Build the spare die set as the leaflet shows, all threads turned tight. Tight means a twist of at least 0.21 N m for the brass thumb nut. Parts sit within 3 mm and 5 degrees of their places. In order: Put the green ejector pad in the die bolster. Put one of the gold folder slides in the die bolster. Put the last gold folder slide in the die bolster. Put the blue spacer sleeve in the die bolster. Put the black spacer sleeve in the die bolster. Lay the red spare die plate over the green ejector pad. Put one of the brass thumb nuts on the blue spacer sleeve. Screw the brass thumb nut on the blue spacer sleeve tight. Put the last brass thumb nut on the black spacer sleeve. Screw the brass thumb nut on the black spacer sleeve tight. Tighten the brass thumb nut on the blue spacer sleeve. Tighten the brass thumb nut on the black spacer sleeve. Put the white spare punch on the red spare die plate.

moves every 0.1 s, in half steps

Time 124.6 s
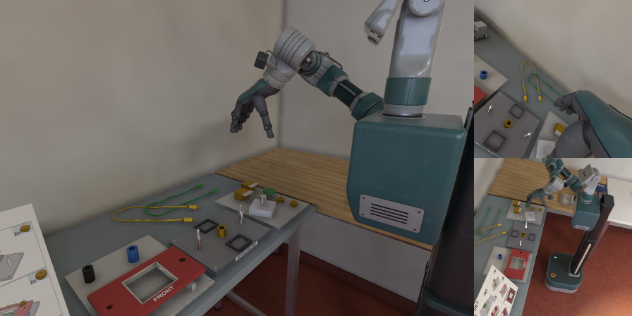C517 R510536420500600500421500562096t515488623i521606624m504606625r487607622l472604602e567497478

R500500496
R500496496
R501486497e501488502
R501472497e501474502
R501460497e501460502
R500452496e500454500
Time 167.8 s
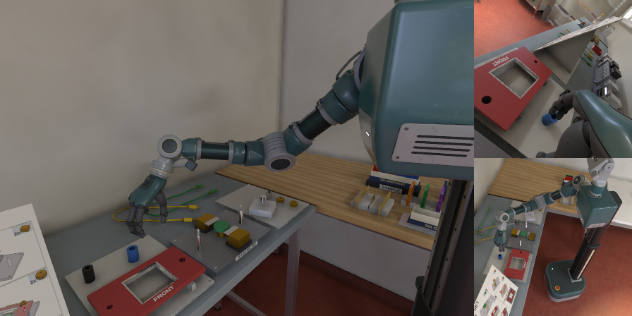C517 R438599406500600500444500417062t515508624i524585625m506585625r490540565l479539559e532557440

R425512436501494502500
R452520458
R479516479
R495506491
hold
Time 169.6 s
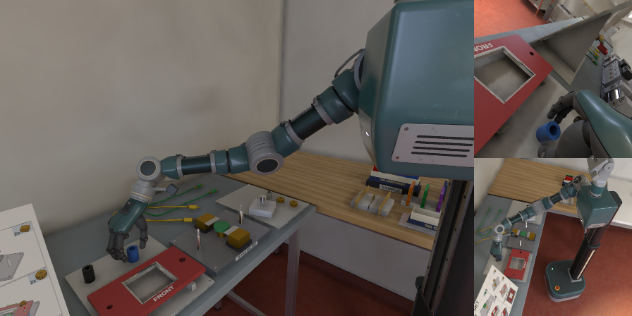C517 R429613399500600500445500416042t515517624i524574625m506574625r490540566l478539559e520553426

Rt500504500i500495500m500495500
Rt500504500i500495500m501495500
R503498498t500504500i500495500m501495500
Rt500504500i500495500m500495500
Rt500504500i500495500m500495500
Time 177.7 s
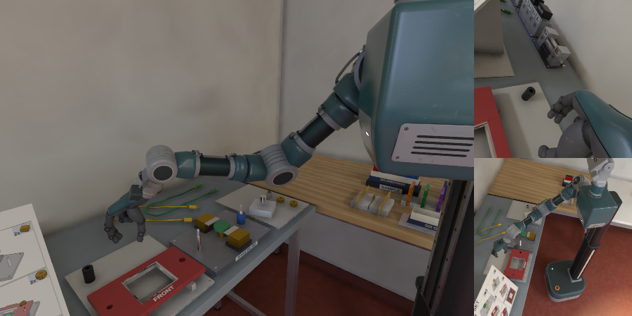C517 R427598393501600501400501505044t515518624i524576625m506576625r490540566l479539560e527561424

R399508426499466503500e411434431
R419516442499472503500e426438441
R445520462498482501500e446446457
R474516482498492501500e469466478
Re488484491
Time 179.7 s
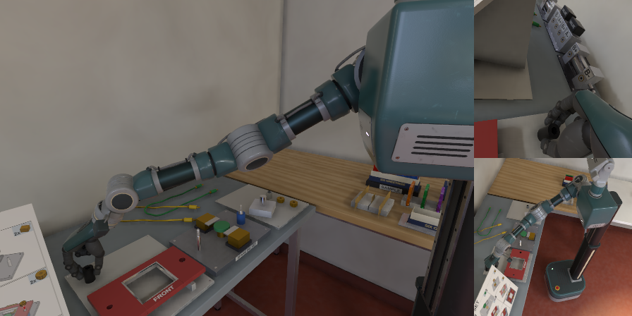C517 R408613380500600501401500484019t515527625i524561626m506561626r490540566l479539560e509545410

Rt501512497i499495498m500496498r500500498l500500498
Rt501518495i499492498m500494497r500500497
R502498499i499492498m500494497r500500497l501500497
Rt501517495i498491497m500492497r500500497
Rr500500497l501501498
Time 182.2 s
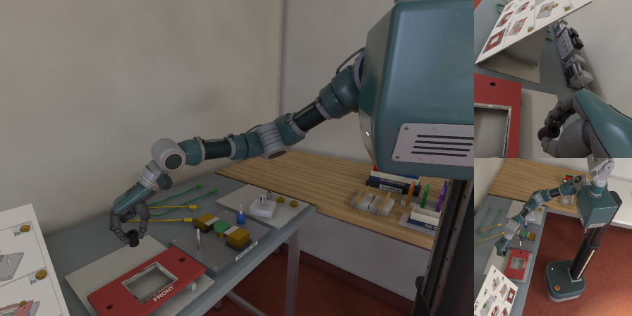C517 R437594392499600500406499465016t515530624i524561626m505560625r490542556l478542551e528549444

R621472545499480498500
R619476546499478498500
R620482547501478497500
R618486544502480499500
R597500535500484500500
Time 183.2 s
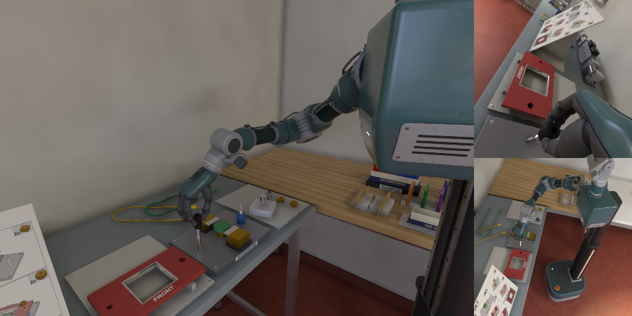C517 R473593406499600500416500445016t514530624i523560626m505560625r490543556l478542551e559543469

hold
hold
hold
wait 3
R500500496
hold
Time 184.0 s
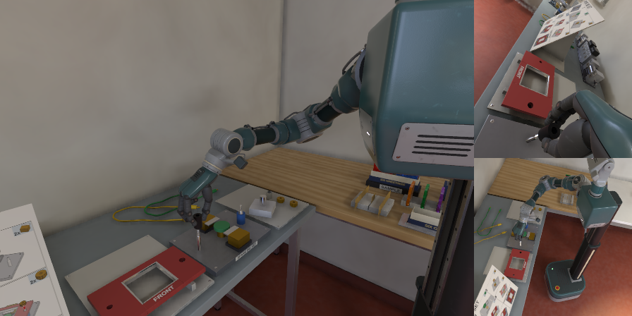C517 R473593406499600500416500445016t514530624i523560626m505560625r490543556l478542551e559543469

hold
hold
Rt502519494i499490497
R501502497
R503508496
R503516496
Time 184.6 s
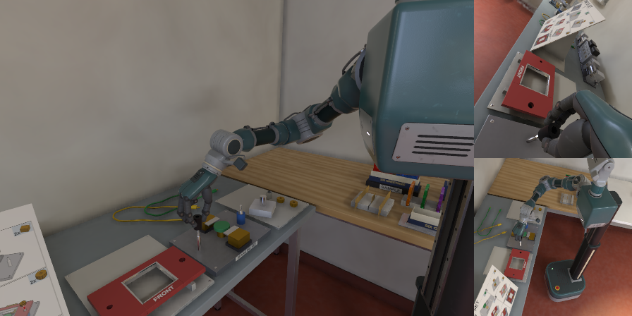C517 R473594406499600500416499445015t514530624i524560626m505560625r490543556l478542551e559544469

R503524496
R501532497
R503536496
R501538497
R502540499
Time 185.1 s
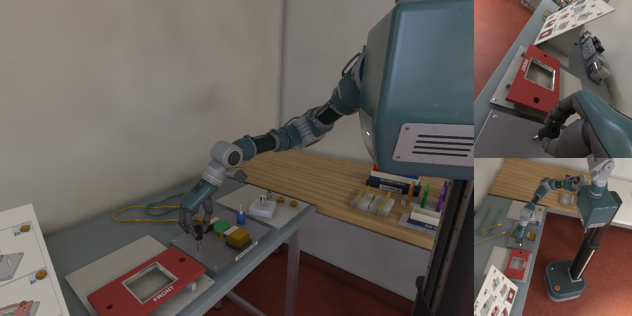C517 R473603406499600500416500445015t514530624i524560626m505560625r490543556l478542551e560547467

R503540496
R503536498
R503530496
R503524496
R503516496
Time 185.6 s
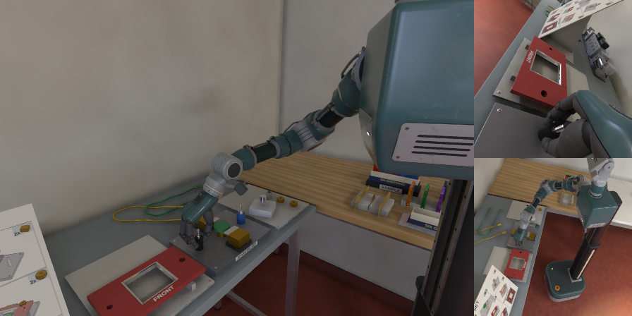C517 R473611406499600500416500445015t514530624i524560626m505561625r490543556l478542551e560550465

R501508497
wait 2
R501500497t502516495i498492497m500492497
R501502497t501507498i499497499m500497499
Rt500499500i500501500m500501500
R502500499t500499500i500501500
R502498499t500499500i500502500m500502500
R502492499t500498500i500502500m500502500
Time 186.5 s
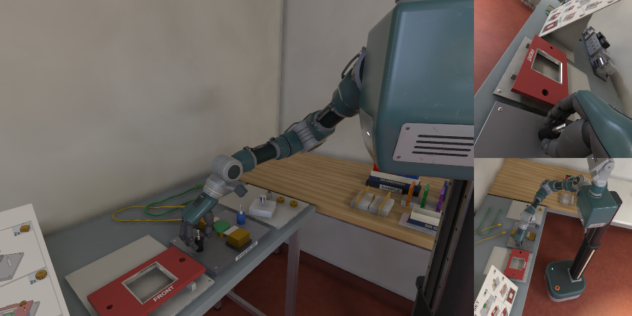C517 R473611406500600500416500445020t514528624i524562626m505562625r490543556l478542551e560550465

R501472497502498499500t500496500i500505500m500505500
R497450490501496497500t501491500i500511500m500510500r500500503l500499501
R482436464504486495500t501487500i500515500m500514500r500497506l501498505
R467440433507476492500t501485500i499517500m501516500r500499504l500498504
R456462408509468488500t500484500i499517500m501517500r500498506l501498505
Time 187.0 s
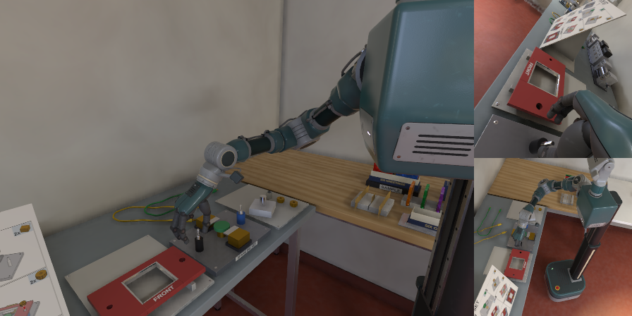C517 R470600401502600502422503438050t515514625i524578626m506578625r490541561l478540554e552548464

R454490405509468488500t500483500i500517500m501517500r500499505l501499504
R466514423509474491500t500484500i500516500m500516500r500499503l501500504
R480526452507484496500t500490499i500510499r500500502l500500502
R493520479502492499500
hold
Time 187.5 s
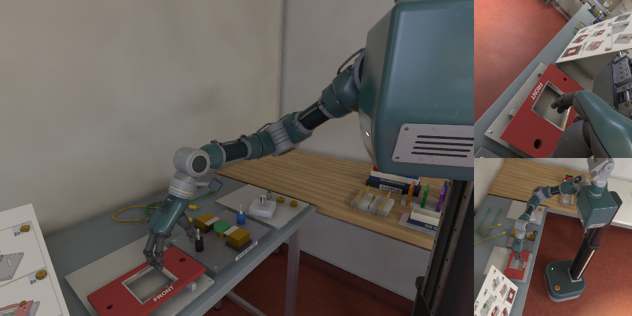C517 R462602385508599510435513425091t515494624i524599626m506599626r490540566l479539559e536549452

R502500499
hold
R501500497t500500501
R501510497t500507501i500494500m500496500
R503528501t500506500
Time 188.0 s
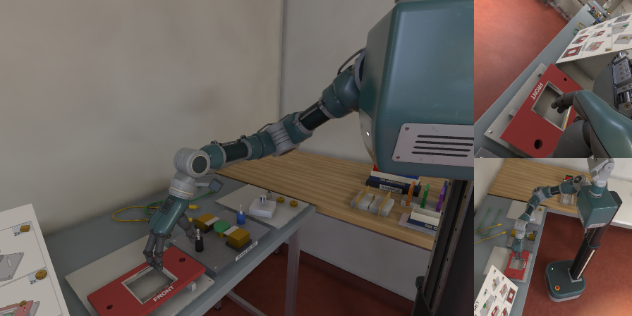C517 R462603385508599509435512425089t515495625i524598625m506599626r490540566l479539559e536550452

R505542502t500503500i500495500m500496500
R505544502t500503500i500495500m500495500
R503538498t500504500i500494500m500495500
R501530497i500495500m500495500
R502520499t500503500i500495500m500495500
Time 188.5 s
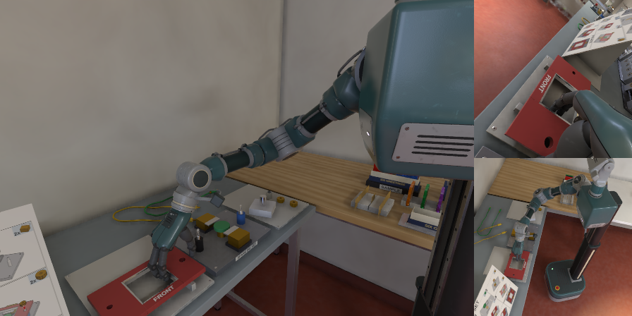C517 R463613386508599509435512425073t515502625i524589625m506591626r490540566l479539559e538553450

R502510499t500503500i500495500m500495500
Rt500503500i500495500m500495500
Rt500503500i500500501m500495500
Rt500498500i500501500m500495500
Rt500499500i500499500m500499500
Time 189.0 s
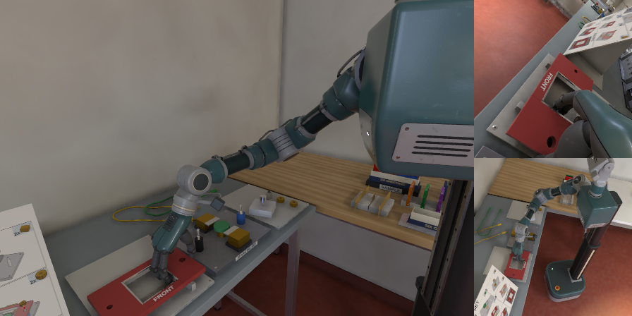C517 R463614386508599509435512425067t515504625i524586625m506584626r490540566l479539559e538553450

Rt501517499i499490499m500492498r500500499l500500499
Rt502536495i499481498m500484496r500500497l501500497
Rt503548488i498476496m500477493
Rt503546489i498476497m499479494r500500497l501501497
Rt504547487i498473496m499478494r500500497
Ri498473495m499484496r500500497l500500498
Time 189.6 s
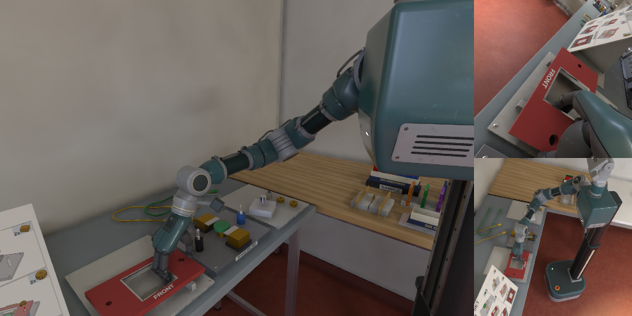C517 R463615386509599510435514425053t513511624i523582625m506575623r490540562l479540555e538553450

Rr500500497l500500498
hold
Rt506546486i498476496r500501497l500501498
hold
hold
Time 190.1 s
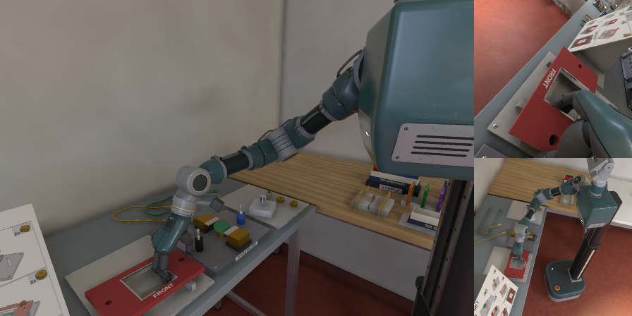C517 R463615386509599510435514425052t514511624i523581625m506575624r490541558l479540553e537553449

Rr499501499l500501499
hold
R501490497
Rt506545486r500501499
hold
R503496496
hold
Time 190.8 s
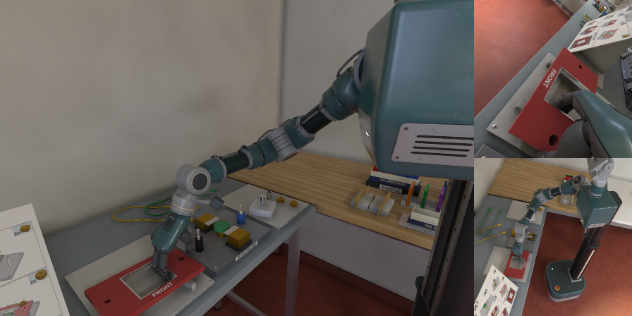C517 R463614386509599510435514425052t514511624i523581625m506575624r490542556l478542551e537553450

hold
R504464500
R507434505
R517414523
R531416540e526462554
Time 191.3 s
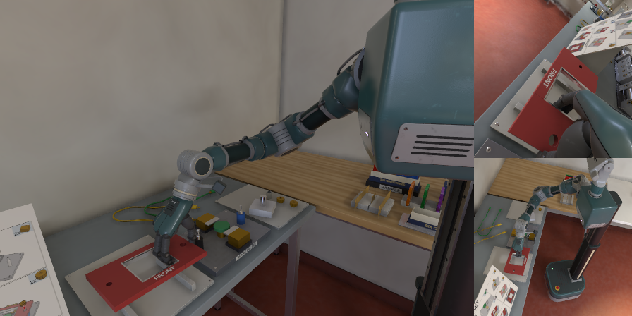C517 R465603389509599510436514425052t515511624i523581625m506575624r490542556l478542551e538550453

R542424555e540458563
R547438561m500486497r500501499
R551452568
R552460569498502501500
R556466572
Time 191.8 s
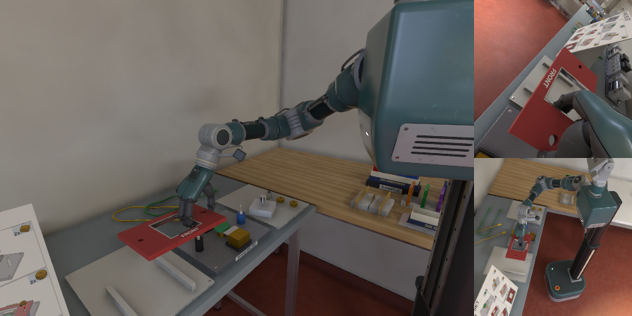C517 R477590406509599510435514425053t515511624i524581625m507575624r490543556l478542551e551540468

R556472572
R557478574
R557482574
R560490574
R558496575
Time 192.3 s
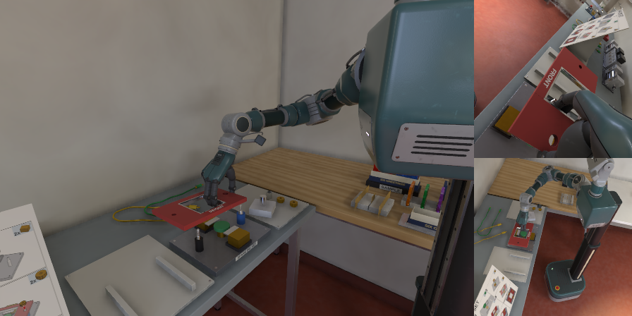C517 R492587425509599510435514425053t515511624i524581625m507575624r490543556l478542551e570530478

R559510573
R552520569
R539538549
R523546529
R511536508
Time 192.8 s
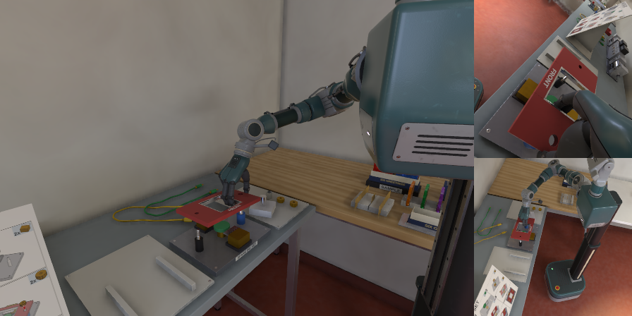C517 R501596439509599510435514425053t515511624i524581625m507575624r490543556l478542551e584523481

R504514500
R502498495497500504500
hold
Rt506545486m499485496
R501494497496500505500
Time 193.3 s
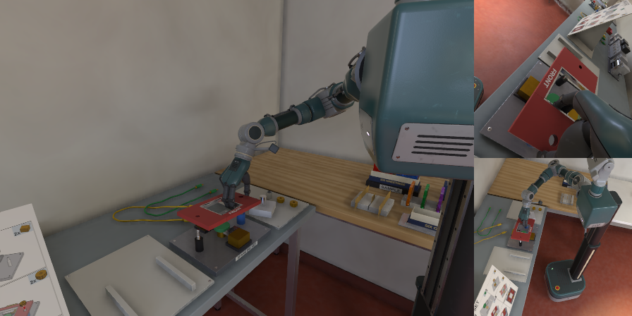C517 R501597439509599510435514425053t515511624i524581625m506575624r490543556l478542551e584524481

hold
hold
hold
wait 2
R502498495
hold
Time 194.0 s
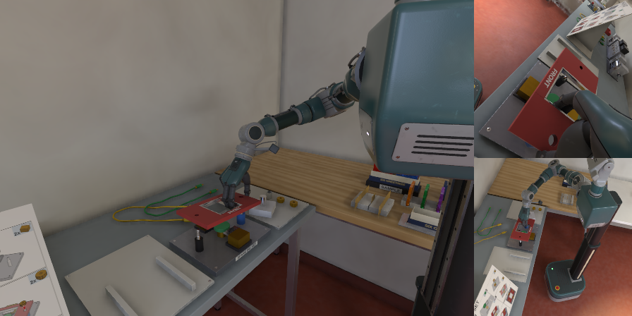C517 R501597439508599510435513425052t516511624i523581625m506575624r490543556l478542551e584523481

hold
hold
hold
R500496496505498502500
R499496494514496501500
R500500491512496500500t503545487
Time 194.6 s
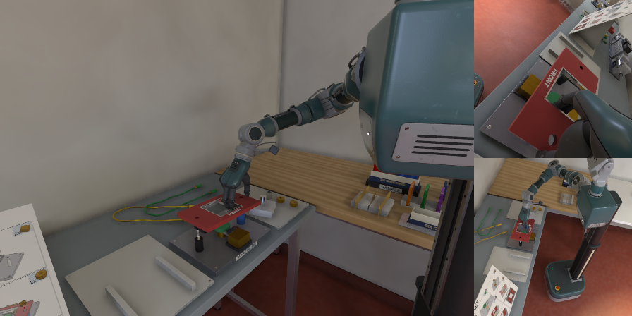C517 R501598439509598515436517425052t516511624i523581625m506575624r490543556l478542551e583524481

R501502493
R503506496
R503508496
R503508496
R502506495
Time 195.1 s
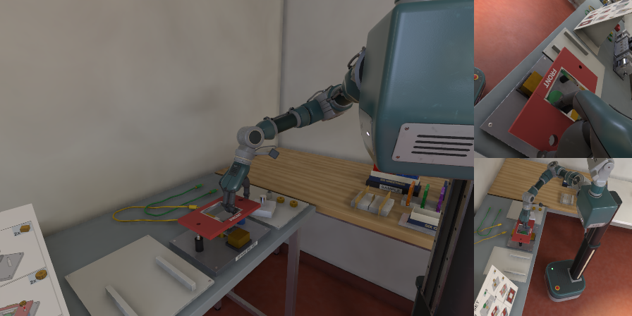C517 R501600439509598518436519425052t515511624i523581625m506575624r490543556l478542551e582526481

R500506496
R502506495
R501506497
R501506497499500503500
R501508497
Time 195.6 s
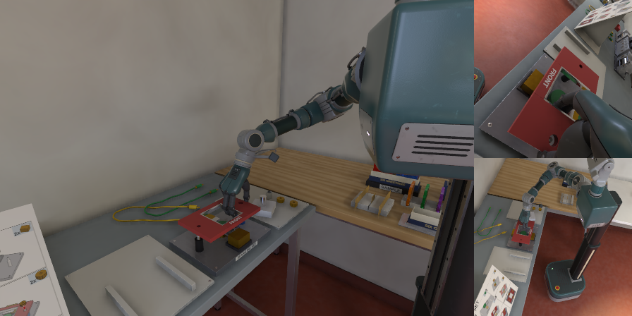C517 R501603439509598517436519425052t515511624i523581625m506575624r490543556l478542551e582527480

R503510496e495500498
R503510496m499487497e493498499
R503510496
R503508496
R503510496
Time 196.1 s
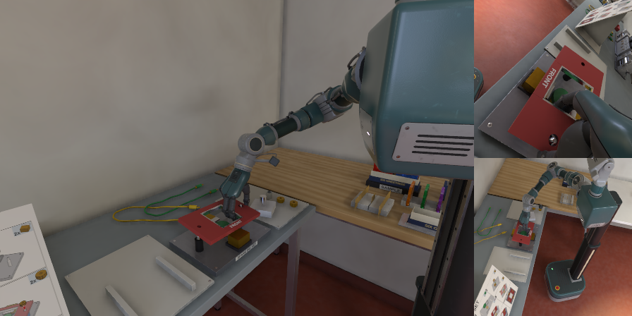C517 R501606438508598516436518425051t515511624i523580624m505572624r490543556l478542551e582527480

R503510496t505545486m500490498
R501510497
R501512497
R501510497
R501498497497500504500t504544487i499477496m500494499
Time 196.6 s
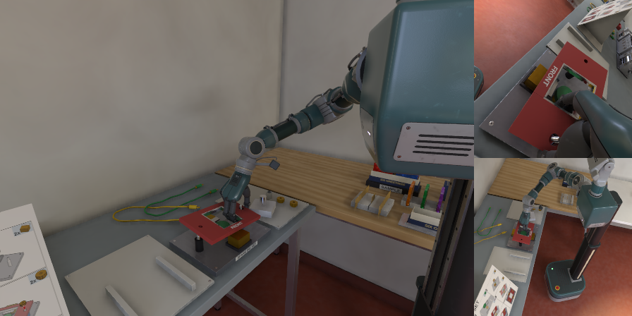C517 R501609439508598517436518425048t515512624i523579624m505570624r490543556l478542551e581529480

R500492496498500501500
hold
R499492494m500492498
hold
hold
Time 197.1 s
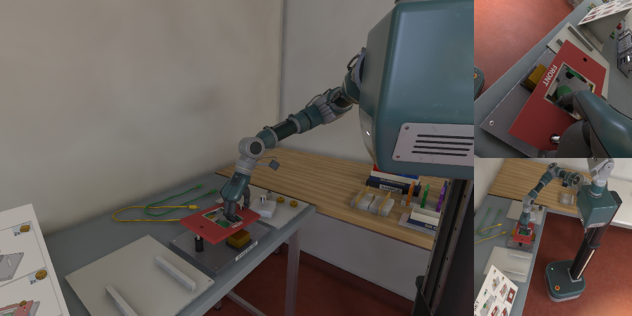C517 R501609439508598517436518425048t514513624i525579624m506571624r490543556l478542551e582528480

hold
R499490494500500500500
R499486494499500498500
R499482494498500497500
R499482494496502493500t507544487m499492498
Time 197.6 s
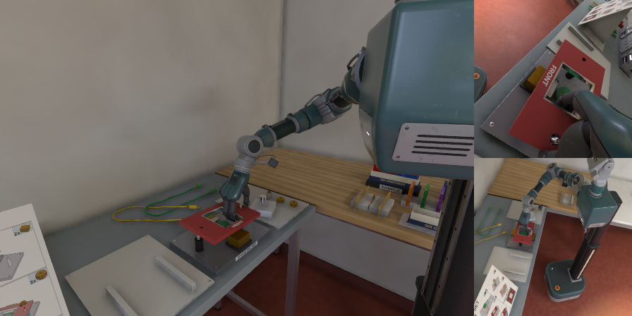C517 R501607439511598517436520426048t513513624i525579624m506571624r490543556l478542551e581528480

R498482497495504491500
R498482497495504491500
R499484498495504491500
R500486496494504494500
R501490497495504496500
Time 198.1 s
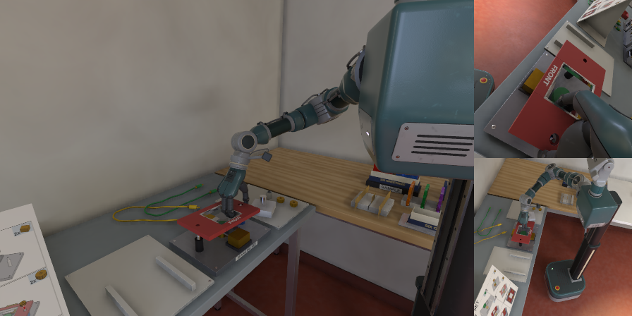C517 R501605438520597515436524427048t514513624i524579624m506571624r490543556l478542551e578529479

hold
hold
hold
hold
R502492499498500505500
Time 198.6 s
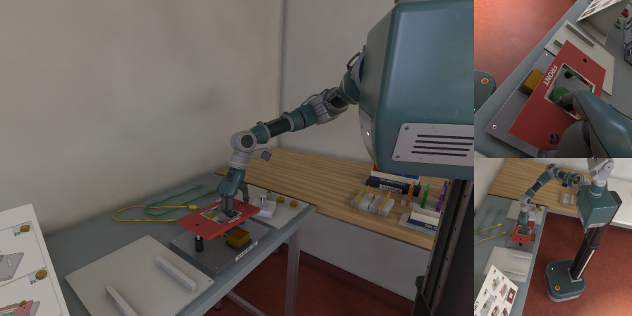C517 R501604439522597514436525428048t514513624i524579624m506571624r490543556l478542551e577529479

hold
R503494498500500504500
R503496496
R501498497500500500500
R501498497500500500500
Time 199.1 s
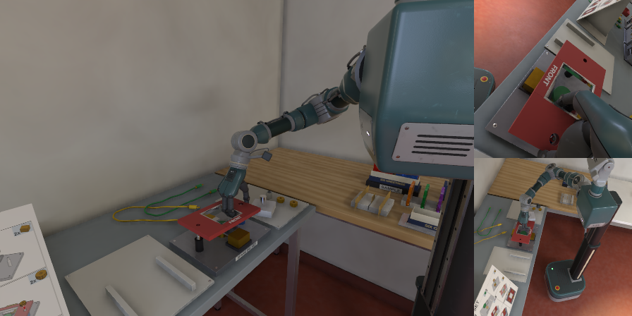C517 R502604439522596516435526428048t514513624i524579624m506571624r490543556l478542551e578529480

R500498496502500499500
R502498495
R500500496500500500500
R501502497500500500500t507544486i497477496
R500504496
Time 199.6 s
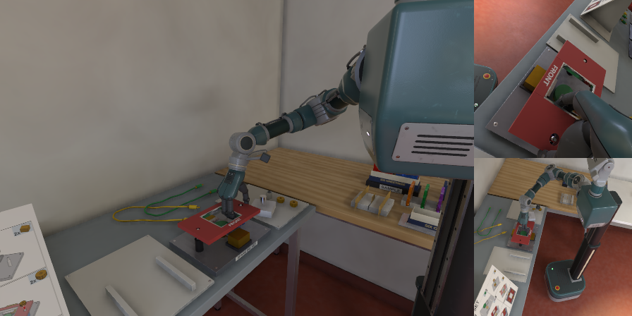C517 R502606439524595519436530429048t515513624i524579624m506571624r490543556l478542551e576530479

R502504495
R503506496499500503500
R501506497
R501506497
R501506497
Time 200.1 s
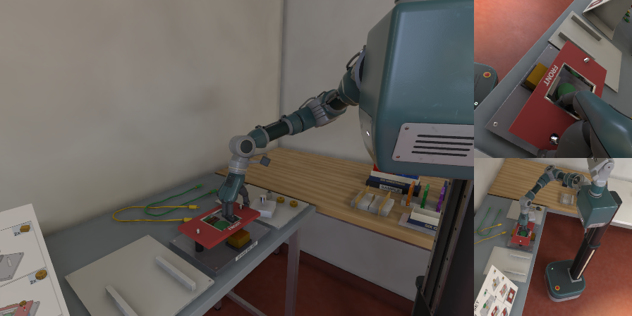C517 R502608439524595519436530429048t515513624i524579624m505571624r490543556l478542551e576531479

R501506497
R500506496
R500502496
R501500497
R501498497
hold
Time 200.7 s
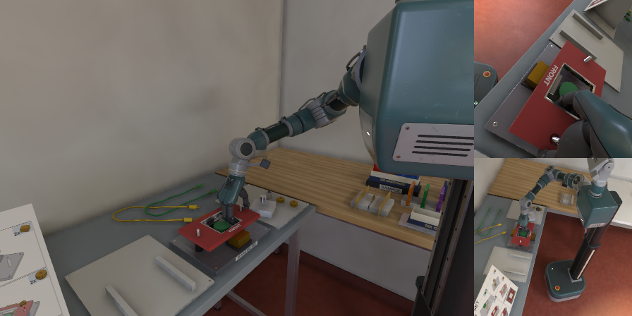C517 R502610439524595519436530429048t515513624i524579624m506571624r490543556l478542551e575532478

R501496497
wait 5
R501500497498500501500t503530494i499485499m500495499
R501498497496500505500t501507500i500496500m500499500
R503498496491500509500t500499500i500501500m500501500
R503498498488500516500t500499500m500501500
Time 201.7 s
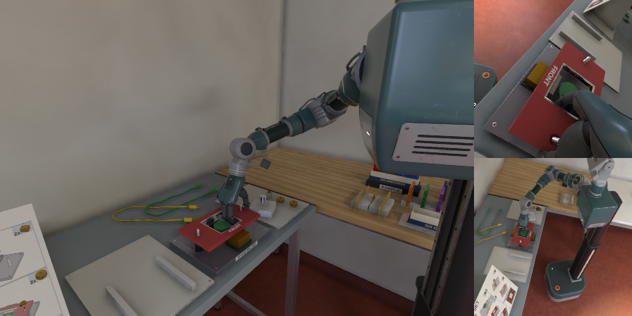C517 R501610439522596518436528428052t515510624i524581624m506572625r490543556l478542551e576532478

R503496496485500518500t500499500i500501500m500502500
R503496496486500519500i500501500m500502500
R502498495485500518500t500496500i500506501m500509500r500499502l500499502
R502498495486500517500t500492500i499513501m500517500r500497503l500499504
R501498497488500516500t501489500i499515501m500520500r500498506l500499503
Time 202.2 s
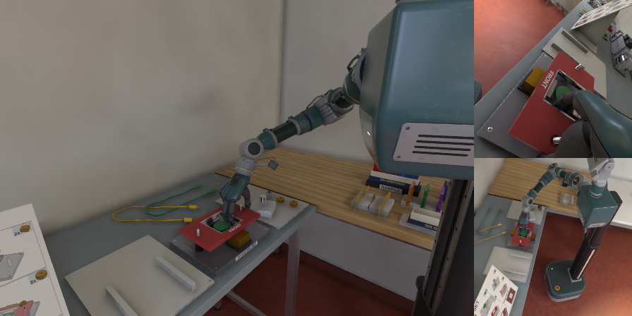C517 R501610438507600506433509426066t515504624i524589625m506581625r490541558l478541553e583529479

R503496496491500512500t500494500i500508500r500499504l501499505
R501494493493500508500t500499500i501500500m501515499l501499504
R500492491496498505500i500496500m502513499r500500502l501499504
R499488489497498504500i500497500m502513499r500500502l500500502
R500488491r500500502l500500501
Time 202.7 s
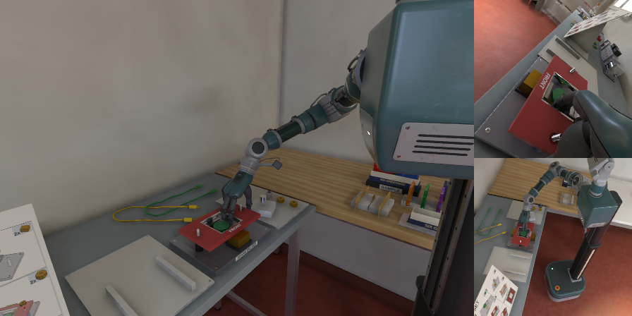C517 R501608439500600500433500426080t515499624i524594625m506594625r490540563l479539559e586527480

R501484493r500500502
R501482493m501506500r500500502
R501476493r500500502
R503470496m500501500
R507456505500494500500m499495500
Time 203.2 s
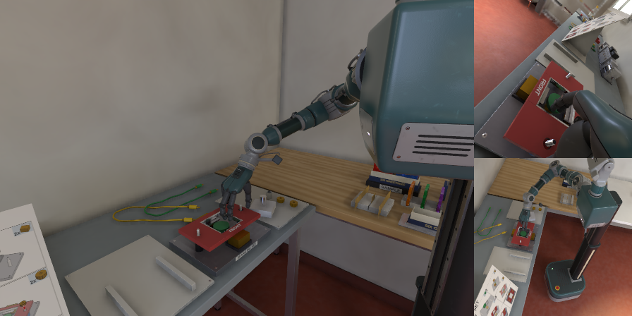C517 R501603438500600500433500426083t515499624i524594625m507601625r490540566l478539559e587525481

R519444517500488500500m499494500
R546452545500474500500m500495500
R576470575501460497500
R593490593501454497500
R594502594500452500500
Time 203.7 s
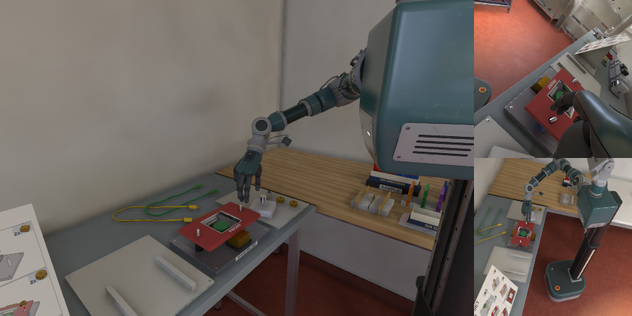C517 R511594449500600500450500413080t515499624i524594625m507594625r490540566l478539559e595512482

R594512594500452500500
R594518594502452499500
R593524592501452497500
R587530586501454497500
R569536567500462500500
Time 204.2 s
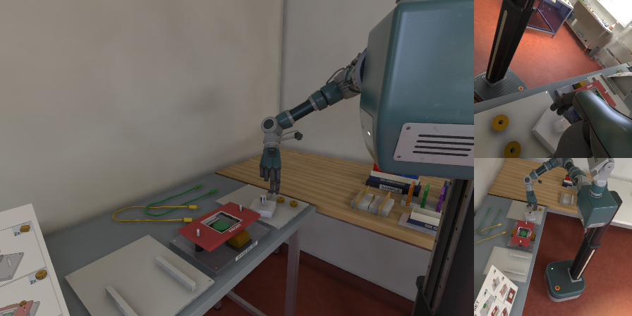C517 R536599475500600500492500400080t515499624i524594625m507594625r490540566l478539559e600507482

R547538543502472499500
R524528519502484499500
hold
hold
hold
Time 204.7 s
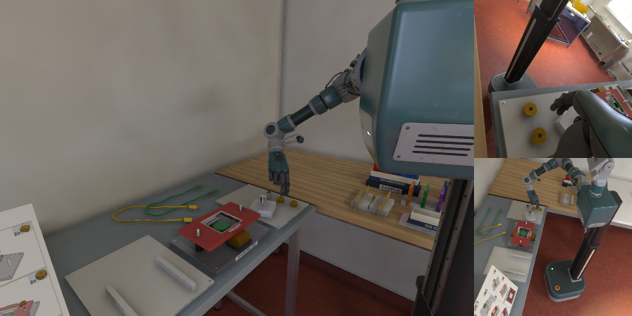C517 R542605481500600500505500400080t515499624i524594625m507594625r490540566l478539559e599509482

hold
hold
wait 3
R499518498t500506500i500495500m500494500
R498536497
R500546496t500506500i500495500m500495500
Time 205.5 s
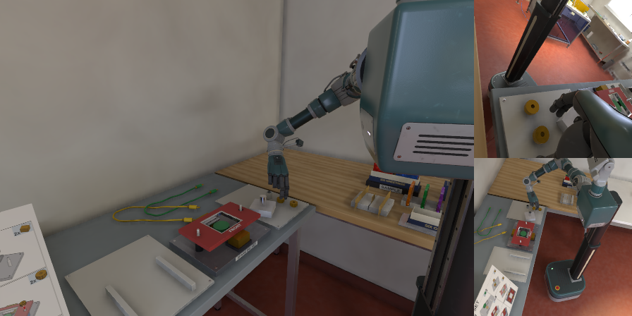C517 R542609481500600500505500400070t515504624i524589625m507589625r490540566l478539559e598512482

R501542497t500506500i500495500m500495500
R503534496t500506500i500495500m500495500
R503524496t500505500i500495500m500495500
R501512497t500505500i500495500m500495500
R501504497t500504500i500495500m500495500
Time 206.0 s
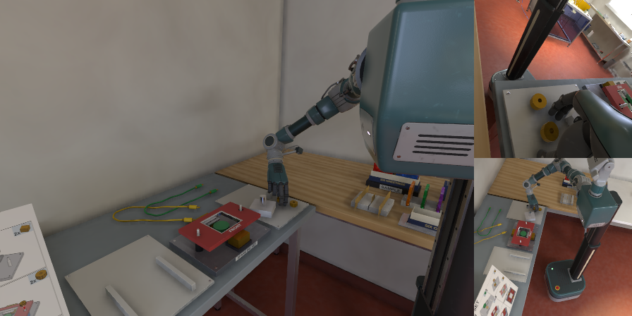C517 R542616481500600500505500400056t515512624i524582625m507582625r490540566l478539559e595518481

Rt500504500i500495500m500495500
Rt500504500i500495500m500495500
Rt500504500i500495500m500496500
Rt500504500i500495500m500496500
Rt500504500i500495500m500496500
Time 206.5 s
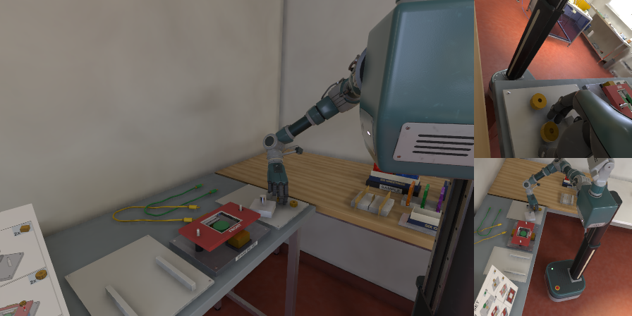C517 R542616481500600501505501400041t515518624i524573625m507574625r490540566l478539559e595518481

Rt500504500i500495500m500496500
Rt500504500i500495500m500496500
Rt500504500i500495500m500496500
Rt500504500i500495500m500496500
Rt500504500i500495500m500496500
